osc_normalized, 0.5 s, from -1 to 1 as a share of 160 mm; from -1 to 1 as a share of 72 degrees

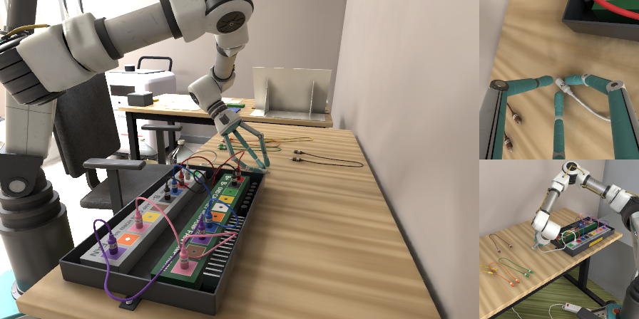R 620 -219 20, 41 -57 -71, -40 58 -71, 23, tips 0 -18 200, 16 9 199, -16 9 200. Base. Camera 186 -887 346, 44 82 -36, 89 -46 2

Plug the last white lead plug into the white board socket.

[0.001, -0.002, -0.044, 0.000, 0.000, 0.000, 0.87, 0.000, 0.041, -0.002, -0.034, -0.018, -0.005, 0.033, -0.014, 0.000, 0.000, 0.000, 0.000]
